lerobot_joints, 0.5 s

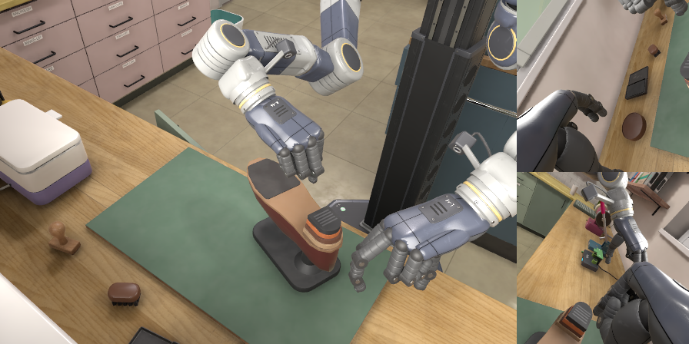R joints -32 79 44 47 11 -104 -66, 570 117 248, -7 33 -94, 5 94 32, 0, tips 21 44 80, 17 48 125, 6 44 75, -10 40 67, -23 38 60. L joints 63 97 -86 81 101 -43 -25, 628 306 230, 34 6 -94, -77 60 -24, 75, tips 15 -2 124, 24 -91 126, 7 -91 125, -10 -40 66, -21 -39 60. Torso joints 553. Base. Camera 969 411 718, -51 -52 -69, -72 69 0
{"right_j1.pos": -32.3, "right_j2.pos": 79.5, "right_j3.pos": 43.8, "right_j4.pos": 46.6, "right_j5.pos": 11.4, "right_j6.pos": -104.4, "right_j7.pos": -66.1, "right_grip.pos": 0, "right_thumb_x.pos": 21.0, "right_thumb_y.pos": 44.2, "right_thumb_z.pos": 80.5, "right_index_x.pos": 17.2, "right_index_y.pos": 48.0, "right_index_z.pos": 124.6, "right_middle_x.pos": 6.2, "right_middle_y.pos": 43.6, "right_middle_z.pos": 74.7, "right_ring_x.pos": -10.3, "right_ring_y.pos": 39.8, "right_ring_z.pos": 66.7, "right_little_x.pos": -22.5, "right_little_y.pos": 38.5, "right_little_z.pos": 59.9, "left_j1.pos": 62.8, "left_j2.pos": 96.6, "left_j3.pos": -85.8, "left_j4.pos": 80.7, "left_j5.pos": 101.2, "left_j6.pos": -42.7, "left_j7.pos": -25.0, "left_grip.pos": 78, "left_thumb_x.pos": 14.8, "left_thumb_y.pos": -1.7, "left_thumb_z.pos": 124.2, "left_index_x.pos": 23.7, "left_index_y.pos": -91.3, "left_index_z.pos": 125.7, "left_middle_x.pos": 6.8, "left_middle_y.pos": -91.4, "left_middle_z.pos": 125.0, "left_ring_x.pos": -9.9, "left_ring_y.pos": -40.0, "left_ring_z.pos": 65.9, "left_little_x.pos": -21.0, "left_little_y.pos": -38.7, "left_little_z.pos": 59.9, "t1.pos": 553.2, "forward.pos": 0.0, "left.pos": 0.0, "turn_left.pos": 0.0}

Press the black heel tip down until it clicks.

{"right_j1.pos": -24.6, "right_j2.pos": 78.9, "right_j3.pos": 39.9, "right_j4.pos": 52.5, "right_j5.pos": 17.8, "right_j6.pos": -115.3, "right_j7.pos": -65.3, "right_grip.pos": 0, "right_thumb_x.pos": 21.7, "right_thumb_y.pos": 43.9, "right_thumb_z.pos": 81.0, "right_index_x.pos": 16.6, "right_index_y.pos": 48.0, "right_index_z.pos": 124.8, "right_middle_x.pos": 6.1, "right_middle_y.pos": 43.5, "right_middle_z.pos": 74.7, "right_ring_x.pos": -10.3, "right_ring_y.pos": 39.8, "right_ring_z.pos": 66.6, "right_little_x.pos": -22.5, "right_little_y.pos": 38.4, "right_little_z.pos": 59.8, "left_j1.pos": 62.8, "left_j2.pos": 96.5, "left_j3.pos": -85.8, "left_j4.pos": 80.6, "left_j5.pos": 101.3, "left_j6.pos": -42.7, "left_j7.pos": -25.2, "left_grip.pos": 77, "left_thumb_x.pos": 14.8, "left_thumb_y.pos": -1.8, "left_thumb_z.pos": 124.3, "left_index_x.pos": 23.7, "left_index_y.pos": -91.5, "left_index_z.pos": 125.7, "left_middle_x.pos": 6.7, "left_middle_y.pos": -91.6, "left_middle_z.pos": 125.1, "left_ring_x.pos": -10.0, "left_ring_y.pos": -40.0, "left_ring_z.pos": 65.4, "left_little_x.pos": -20.6, "left_little_y.pos": -38.7, "left_little_z.pos": 60.0, "t1.pos": 553.0, "forward.pos": -0.2, "left.pos": -0.2, "turn_left.pos": 0.0}
